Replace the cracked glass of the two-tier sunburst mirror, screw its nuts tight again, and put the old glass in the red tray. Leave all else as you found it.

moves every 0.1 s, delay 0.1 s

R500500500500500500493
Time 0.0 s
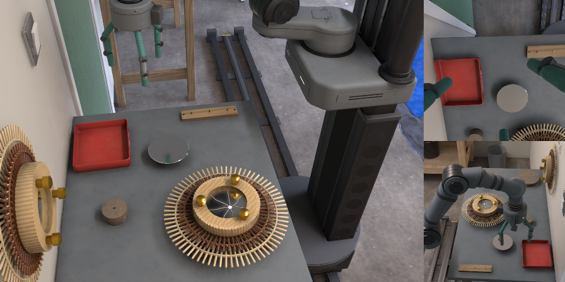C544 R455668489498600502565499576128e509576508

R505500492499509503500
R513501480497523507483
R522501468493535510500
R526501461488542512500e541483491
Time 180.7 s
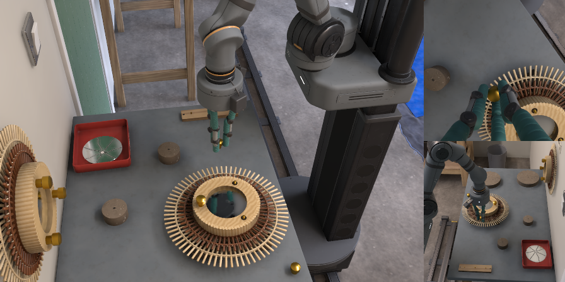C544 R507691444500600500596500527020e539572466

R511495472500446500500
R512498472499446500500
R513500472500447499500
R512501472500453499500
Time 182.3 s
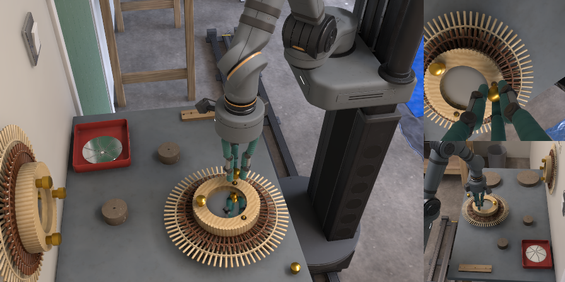C544 R516694421500600500478500598020e539576454

R500504500
R500503500
R500504500
R500504500
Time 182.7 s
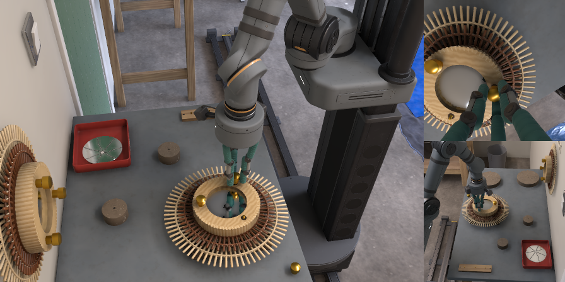C544 R516696421500600500474500596020e538577452

hold
hold
R500501500500524500500
R500501500500548500500
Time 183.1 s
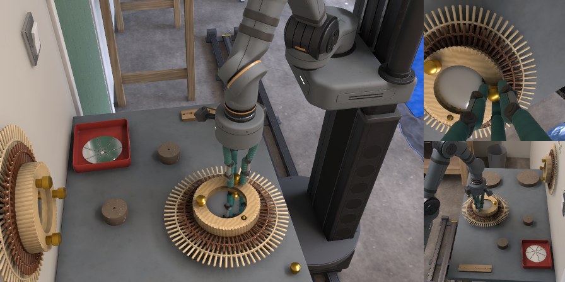C544 R516697421500600500474500596020e538577452

R500501500500558500500
R500501500500558499500
R500501500500559499500
R500501500500558500500
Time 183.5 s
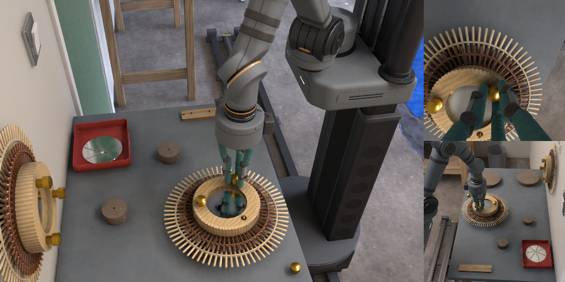C544 R516697421500600500548500588020e539578451

R500501500500559500500
R500501500500559500500
R500501500500558500500
R500501500500558500500
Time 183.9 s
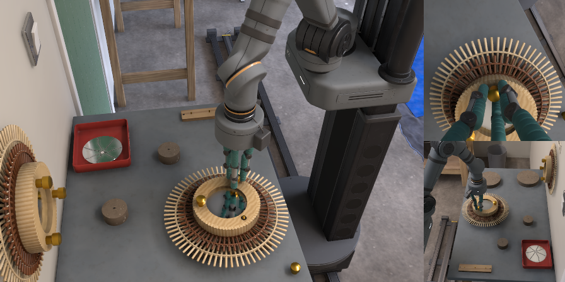C544 R516697421500600500598500520020e541578450

R500501500499558500500e508503498
R500501500499559500500
R500501500500559500500
R500501500500558500500
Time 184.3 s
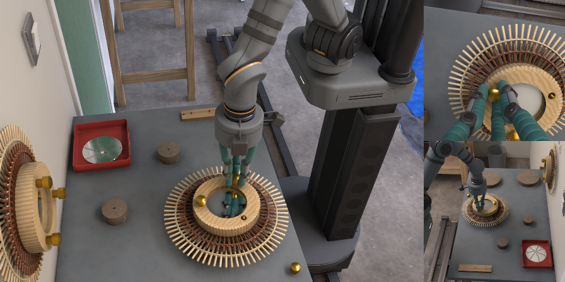C544 R516697421500600500579500438020e544579449

R500501500500558500500
R500501500500558500500
R500501500500558500500
R500501500500558500500
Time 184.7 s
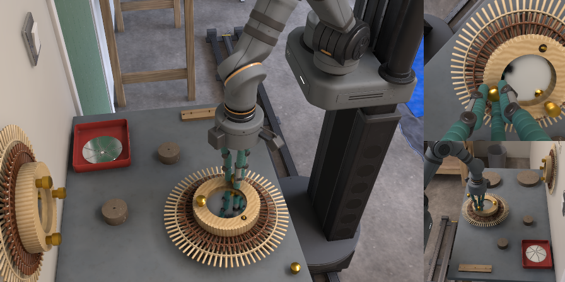C544 R516697421500600500504500400020e545580449

R500501500500558500500
R500501500500558500500
R500501500500558500500
R500501500500558500500
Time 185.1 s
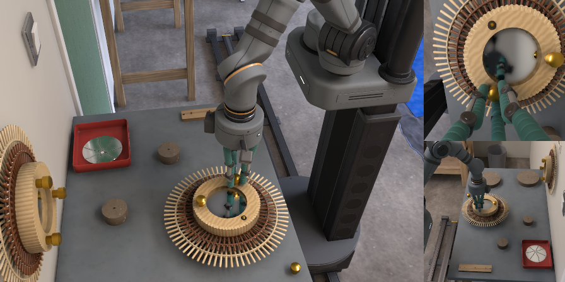C544 R516697421500600500427500432020e547581448

R500501500500558500500
R500501500500554500510e507504501
R500501500500534500508
hold
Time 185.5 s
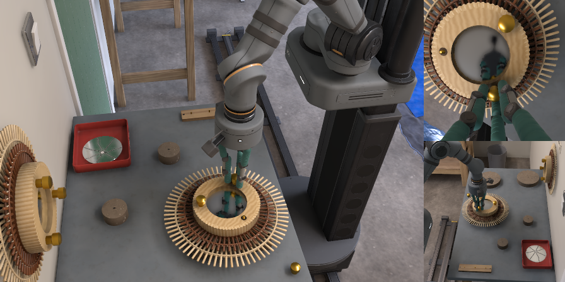C544 R516697421500600500401500510021e549583448

hold
hold
hold
R500500500500476500500
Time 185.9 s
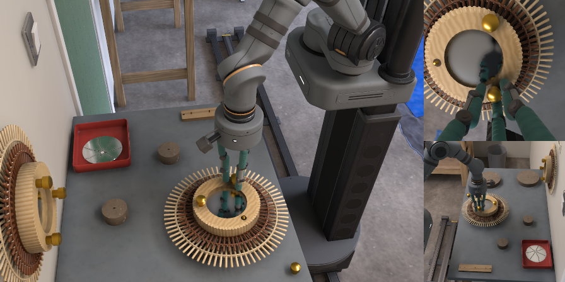C544 R516698421500600500402500521028e549583448

R500500500500452500500
R499500500500443500500
R500500500500443500500
R500500500500443500500
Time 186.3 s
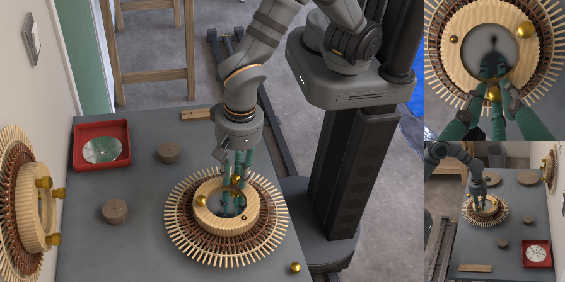C544 R516698421500600500406500465028e548582448

R500500500500442500500
R500500500500442500500
R500500500500443499500
R500500500500442499500
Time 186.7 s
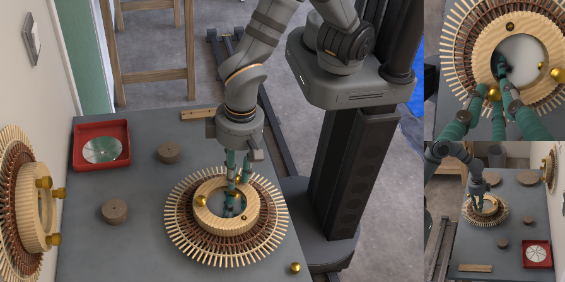C544 R516698421499600500466500406028e546581448

R500500500500443500500
R500500500500442500500e498499501
R500500500500442500500
R500500500500442500500
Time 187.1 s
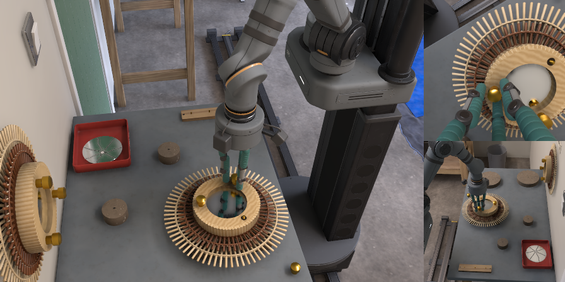C544 R516698421500600500549500413028e544580449

R499500500500442500500
R500500500500442499500
R500500500500442499500
R500500500500442500500
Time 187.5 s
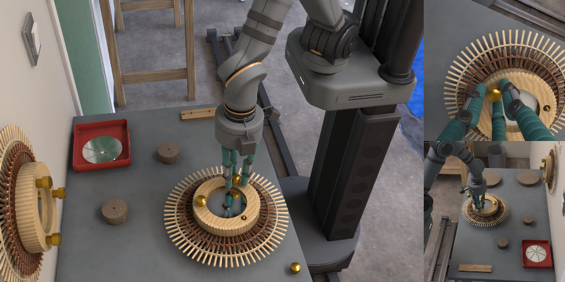C544 R516697421500600500598500481028e542579450

R500500500500442500500
R500500500500442500500
R500500500500442500500e498499500
R500500500500443500500
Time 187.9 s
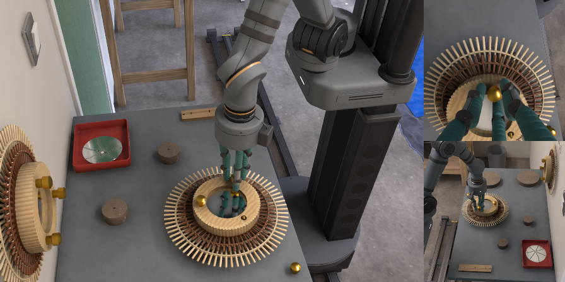C544 R516697421500600500578500563028e540578451

R501500500500442500500
R500501500500442500500
R499500500500447500486
R500500500500466500500
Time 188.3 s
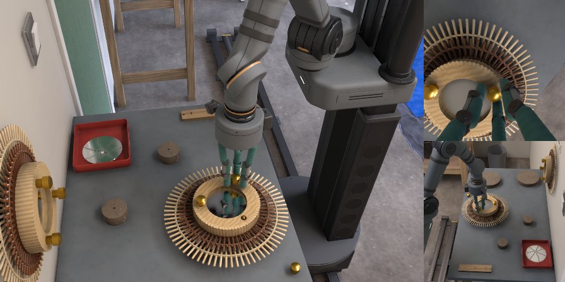C544 R516698421500600500503500600028e538578451

R500500500500488500500
hold
R500500500
hold
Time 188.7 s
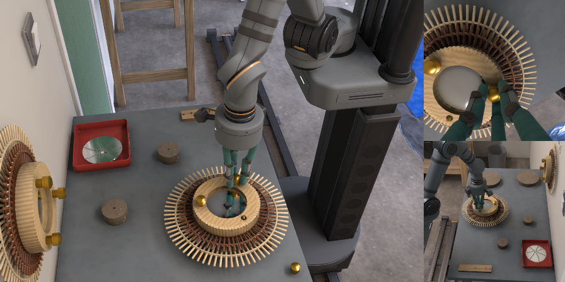C544 R516698421500600500473500596021e537578452

hold
R500500500500500500490
hold
hold
hold
